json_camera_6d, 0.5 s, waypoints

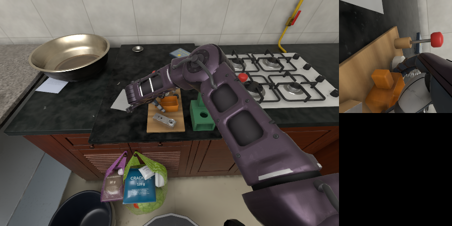R -31 -45 686, 56 49 67, -10 -76 64, 74, tips 13 -4 104, 20 82 105, 5 82 105, -8 34 56, -18 33 50. Base. Head -11 50. Camera 542, 0 -64 -77
{"arm": {"position": [-0.031, -0.045, 0.686], "rotation": [-0.821, 0.427, 0.378, -0.103, -0.763, 0.639], "gripper": 0.074, "thumb": [0.013, -0.004, 0.104], "index": [0.020, 0.082, 0.105], "middle": [0.005, 0.082, 0.105], "ring": [-0.008, 0.034, 0.056], "little": [-0.018, 0.033, 0.050]}, "base": [0.000, 0.000, 0.000], "head": [-0.191, 0.874]}

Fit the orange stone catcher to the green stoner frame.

{"arm": {"position": [-0.032, -0.044, 0.686], "rotation": [-0.813, 0.431, 0.391, -0.100, -0.765, 0.636], "gripper": 0.046, "thumb": [0.013, 0.008, 0.105], "index": [0.020, 0.074, 0.106], "middle": [0.005, 0.074, 0.105], "ring": [-0.009, 0.034, 0.055], "little": [-0.018, 0.033, 0.049]}, "base": [0.001, 0.000, 0.000], "head": [-0.191, 0.873]}
